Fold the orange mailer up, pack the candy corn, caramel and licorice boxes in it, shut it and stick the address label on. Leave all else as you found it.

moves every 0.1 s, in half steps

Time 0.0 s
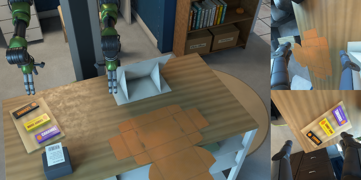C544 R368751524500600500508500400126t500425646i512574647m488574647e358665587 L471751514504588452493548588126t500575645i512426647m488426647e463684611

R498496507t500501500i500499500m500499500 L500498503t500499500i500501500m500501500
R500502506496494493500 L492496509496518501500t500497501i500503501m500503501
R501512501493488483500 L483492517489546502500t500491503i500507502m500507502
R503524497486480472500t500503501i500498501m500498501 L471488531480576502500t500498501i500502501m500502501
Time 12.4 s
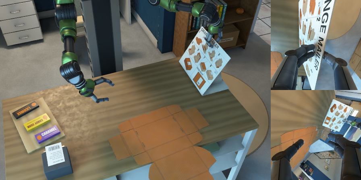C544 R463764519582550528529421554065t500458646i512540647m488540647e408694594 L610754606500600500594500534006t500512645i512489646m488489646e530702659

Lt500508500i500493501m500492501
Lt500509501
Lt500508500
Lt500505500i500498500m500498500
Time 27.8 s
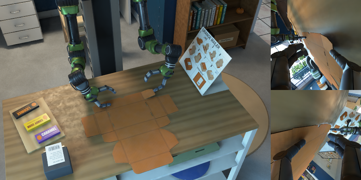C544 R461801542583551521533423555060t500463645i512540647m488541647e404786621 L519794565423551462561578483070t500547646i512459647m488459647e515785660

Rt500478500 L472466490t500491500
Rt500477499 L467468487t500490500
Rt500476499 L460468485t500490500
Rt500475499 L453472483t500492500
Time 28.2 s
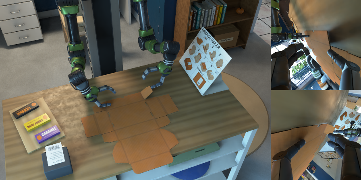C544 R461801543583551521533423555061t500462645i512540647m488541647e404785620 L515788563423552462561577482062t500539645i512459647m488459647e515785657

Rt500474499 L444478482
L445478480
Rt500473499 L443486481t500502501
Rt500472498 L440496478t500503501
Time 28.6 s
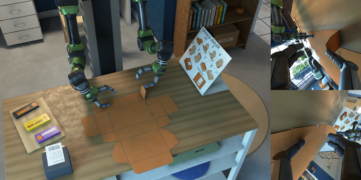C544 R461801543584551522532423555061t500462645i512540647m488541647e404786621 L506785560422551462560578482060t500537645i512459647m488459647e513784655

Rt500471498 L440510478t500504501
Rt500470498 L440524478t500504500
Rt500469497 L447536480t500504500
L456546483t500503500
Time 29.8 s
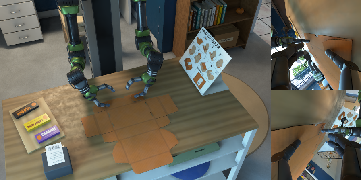C544 R458797542584550522532422554077t500447646i512541647m488541647e404785619 L493800554423550461560578481057t500534644i512459647m488459647e509786659

R387492456t500479496 Lt500512501
R374498454t500486497 Lt500515501
R377502457t500492498 Lt500517502
R388502461t500496499 Lt500519502
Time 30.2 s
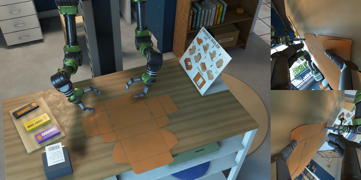C544 R439796534584550522532422554084t500439644i512541647m488541647e400783613 L492800554423550462560578481057t500534644i512459647m488459647e508786659

R422502473t500500499 Lt500520502
R458500486t500511501 Lt500522501
Rt500515502 Lt500523501
Rt500515501 Lt500524501
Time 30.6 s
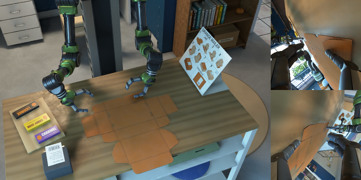C544 R431796532584550523532422554073t500450645i512541647m488541647e397782610 L492800554423551462560578481058t500535645i512459647m488459647e508786659

Rt500510501 Lt500526500
Lt500527500
Lt500528499
Rt500501500 Lt500529499
R503502497 Lt500530499
Lt500531498
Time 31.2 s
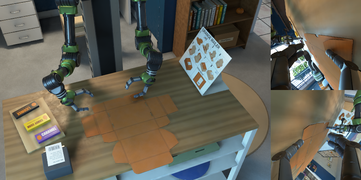C544 R431797532584550522532422554066t500457646i512541647m488541647e397782610 L492799554423550462560578481060t500536645i512459647m488459647e508786659

Lt500532498
Lt500533497
Lt500534497
hold
Lt500535496
R507510502
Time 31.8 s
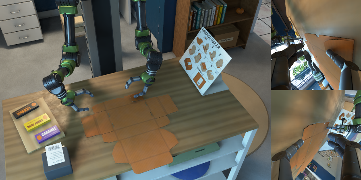C544 R431797531584550522532422554066t500458646i512541647m488541647e397782610 L492799554423550462560578481061t500538645i512459647m488459647e508786659

R519524507 Lt500535496
R529532509 Lt500535496
R531524510 Lt500536496
R525514507 Lt500536495
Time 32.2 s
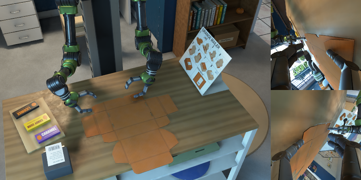C544 R435801533584550522532422554065t500459646i512541647m488541647e398783612 L491799554423550462560578481062t500538645i512459647m488459647e508786659

R519506507
R515504505 Lt500536495
R514504504
R513502502
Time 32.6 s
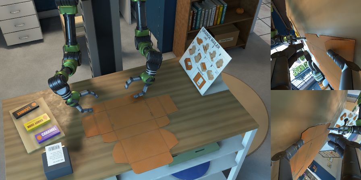C544 R437801534583551522533423554065t500458645i512541647m488541647e399783613 L491799554423550462560578481063t500540645i512459647m488459647e508786659

R513498502t500499500
R513492502
R511484501
R511478501
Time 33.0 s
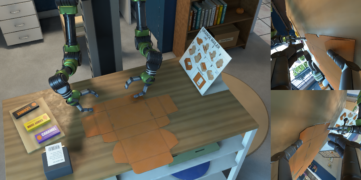C544 R437799534583551522534422554069t500454645i512541647m488541647e399783613 L491799554423550462560578481063t500539645i512459647m488459647e508786659

R513472502t500504501
R517470504501498499500
R520468504t500506501
R527468506t500507500
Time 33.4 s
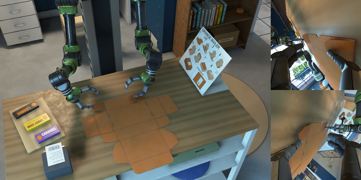C544 R438794534583552521534423553070t500453646i512541647m488541647e399783612 L491799554423550462560578481063t500540645i512459647m488459647e508786659

R532470509t500509500
R538470512t500509500
R544474514t500508500
R551478519t500507501
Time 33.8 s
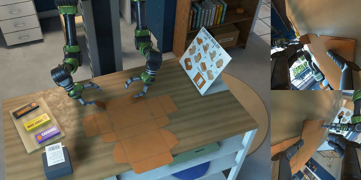C544 R443787535583552521535424555062t500461645i512541647m488541647e400782611 L491799554423551462560578481063t500540645i512459647m488459647e508786659

R557482522t500504501
R562490525t500500501
R565498525t500495501
R565510525t500491501
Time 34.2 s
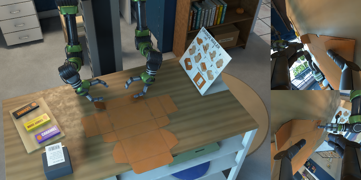C544 R453785540583551522533423554060t500463646i512541647m488541647e403783612 L491799554422550462560578481063t500539645i512459647m488459647e508786659

R562518522t500494500
R555532520
R549544516
R540548512t500499500
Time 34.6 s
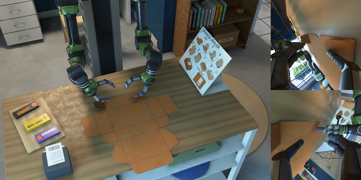C544 R462791543583551523533422553065t500458646i512541647m488541647e405784616 L491799554422550462560578481063t500539645i512459647m488459647e508786659

R532552509
R522550507
R515544505
R510536502
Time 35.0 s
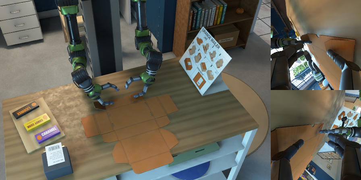C544 R466798544583550523532422553065t500458646i512541647m488541647e406785619 L491799554422550462560578481063t500539645i512459647m488459647e508786659

R504530499
R501522499
hold
Rt500495500
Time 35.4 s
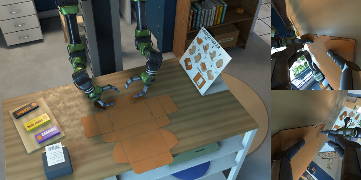C544 R466801544583551522533423554060t500463645i512541647m488541647e406785621 L491799554422550462560578481063t500539645i512459647m488459647e508786659

hold
Rt500492501
Rt500491501
Rt500490501
Rt500489501
Rt500488500
Rt500488500
R499504499t500487500
R482478492t500486500
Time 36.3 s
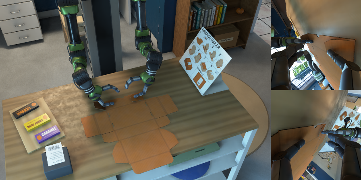C544 R466800544583551522533422554062t500461645i512541647m488541647e406785621 L491799554422550461560578480063t500539645i512459647m488459647e508786659

R457446482t500486500
R424426468t500488500
R400424460t500502500
R387448456t500508500
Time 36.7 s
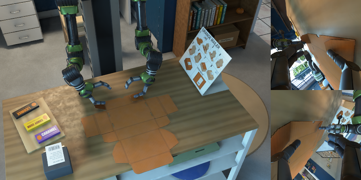C544 R453789539583550522533422554073t500451645i512541647m488541647e404784615 L491799554422550462560578481063t500539645i512459647m488459647e508786659

R382476455t500508500
R395512460t500505500
R417534467500498500500
R456538483
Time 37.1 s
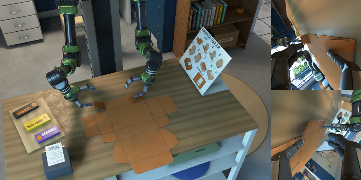C544 R436791533584550523532422553066t500457645i512541647m488541647e399782609 L491799554423550462560578481063t500539645i512459647m488459647e508786659

R490530495
R514526504
R524528506
R533524511
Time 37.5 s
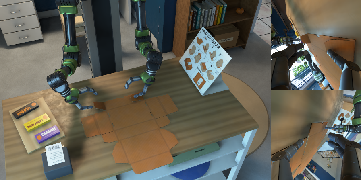C544 R437795534583550523532422554066t500457645i512541647m488541647e399782611 L491799554422550462560578481063t500539645i512459647m488459647e508786659

R540516512
R535502512
R529488509
R532470512
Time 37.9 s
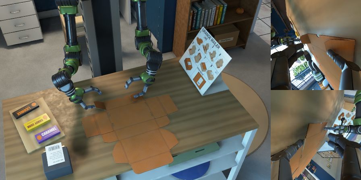C544 R443795536583550523532422554066t500457645i512541647m488541647e400783613 L491799554422550462560578481063t500539645i512459647m488459647e508786659

R544456514
R557458519
R564470521t500501500
R567488524
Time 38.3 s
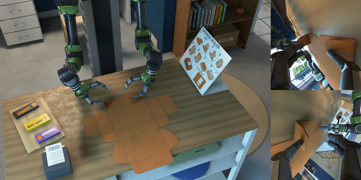C544 R452789539583551523533422554066t500457645i512541647m488541647e403783613 L491799554422550462560578481063t500539645i512459647m488459647e508786659

R567502524
R564520524
R558534521t500502500
R546544516
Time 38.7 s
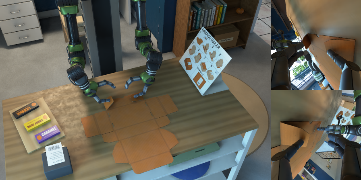C544 R462792543583550523532422554065t500458645i512541647m488541647e405784616 L491799554422550462560578481063t500539645i512459647m488459647e508786659

R533550511
R521546506
R514542504
R507534502
